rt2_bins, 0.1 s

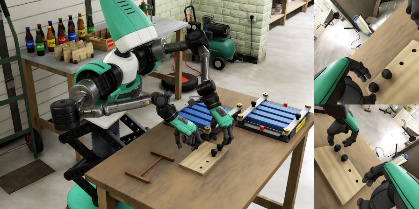R 518 -262 107, 0 1 -100, 97 26 1, 35, tips 15 22 125, 24 72 125, 7 71 125, -10 40 66, -21 39 60. L 599 -99 62, 0 0 -100, -92 38 0, 34, tips 15 -22 124, 24 -71 125, 6 -71 126, -10 -40 66, -21 -39 59. Base. Camera 995 -1469 940, -40 80 -45, 90 44 0

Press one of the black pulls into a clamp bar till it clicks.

0 128 128 128 128 128 128 163 128 128 128 128 128 128 128 128 128 128 128 128 128 128 128 128 128 123 128 128 128 162 128 128 128 128 128 128 128 128 128 128 128 128 128 128 128 128 128 128
